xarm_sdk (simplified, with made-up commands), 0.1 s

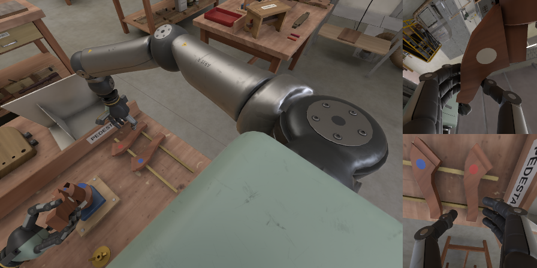R 656 -150 898, 0 -1 -100, 94 33 0, 48, tips 0 -33 145, 23 32 147, 0 32 147, -23 32 147. L 419 145 1018, -10 -95 29, 85 8 53, 29, tips 0 25 144, 23 -21 146, 0 -22 146, -23 -22 147. Base. Head -46 56. Camera 103 -50 1506, 38 -40 -83, -72 -69 0
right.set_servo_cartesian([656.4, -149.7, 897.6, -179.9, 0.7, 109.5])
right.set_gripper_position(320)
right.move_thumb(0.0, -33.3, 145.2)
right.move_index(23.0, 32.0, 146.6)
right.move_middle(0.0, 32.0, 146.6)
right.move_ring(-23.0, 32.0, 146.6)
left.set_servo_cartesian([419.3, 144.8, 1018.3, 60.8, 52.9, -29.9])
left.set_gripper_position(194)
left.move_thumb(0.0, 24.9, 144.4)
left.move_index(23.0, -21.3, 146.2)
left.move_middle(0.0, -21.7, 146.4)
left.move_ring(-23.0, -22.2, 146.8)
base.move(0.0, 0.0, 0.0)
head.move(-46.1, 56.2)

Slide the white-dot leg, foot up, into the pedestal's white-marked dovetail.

right.set_servo_cartesian([657.0, -149.4, 897.2, -179.8, 0.7, 109.5])
right.set_gripper_position(322)
right.move_thumb(0.0, -33.2, 145.3)
right.move_index(23.0, 31.9, 147.1)
right.move_middle(0.0, 31.9, 147.1)
right.move_ring(-23.0, 31.9, 147.1)
left.set_servo_cartesian([421.8, 145.7, 1002.5, 58.8, 54.5, -31.5])
left.set_gripper_position(94)
left.move_thumb(0.0, -7.5, 129.0)
left.move_index(23.0, -3.3, 139.7)
left.move_middle(0.0, -4.0, 139.7)
left.move_ring(-23.0, -3.9, 139.7)
